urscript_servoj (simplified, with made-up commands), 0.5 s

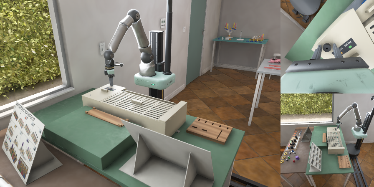R joints 6 20 -4 121 2 40 -150, 456 -72 138, 0 0 -100, 67 74 0, 38. Torso joints 498. Base. Camera 1563 928 688, -76 -51 -40, -54 84 -2
servoj([0.1115, 0.3430, -0.0678, 2.1056, 0.0336, 0.6937, -2.6097])
rq_move(167)
set_torso([0.498])
set_base([0.000, 0.000, 0.0000])

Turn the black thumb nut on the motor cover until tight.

servoj([0.1280, 0.3430, -0.0500, 2.1051, 0.0244, 0.6935, -2.6802])
rq_move(209)
set_base([0.000, 0.000, 0.0001])
